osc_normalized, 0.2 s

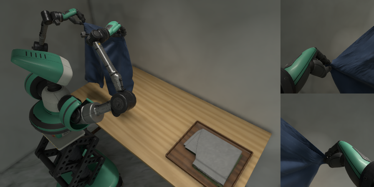R 445 -171 1435, 68 4 -73, 72 19 67, 0, tips 15 41 125, 22 52 126, 3 48 124, -12 47 122, -28 49 109. L 449 166 1427, 64 -18 -75, -72 19 -66, 0, tips 15 -35 123, 21 -48 125, 6 -48 126, -12 -47 122, -28 -48 109. Base. Camera -257 -960 1930, 54 51 -67, 65 -76 -5

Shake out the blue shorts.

[-0.002, 0.001, 0.017, 0.011, -0.015, 0.002, 1.00, 0.000, 0.000, 0.000, 0.000, 0.000, 0.000, 0.000, 0.000, 0.000, 0.000, 0.000, 0.000, 0.000, 0.000, 0.000, 0.004, 0.000, 0.021, -0.007, -0.025, -0.004, 1.00, 0.000, 0.000, 0.000, 0.000, 0.000, 0.000, 0.000, 0.000, 0.000, 0.000, 0.000, 0.000, 0.000, 0.000, 0.000, 0.000, 0.000, 0.000]
